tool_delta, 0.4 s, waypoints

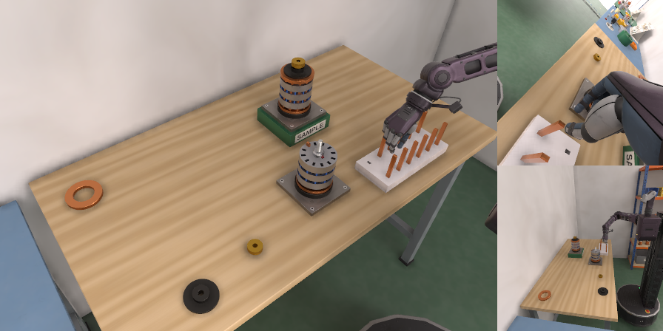R 388 745 786, 0 100 -1, -81 -1 -59, 8, tips 12 25 105, 13 55 106, 5 36 62, -8 33 55, -18 32 50. Base. Camera 891, 0 72 69, 100 0 0

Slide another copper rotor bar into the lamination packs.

R503496533500500500499t500500500i500500500m500500500r500500500l500500500 B500500500
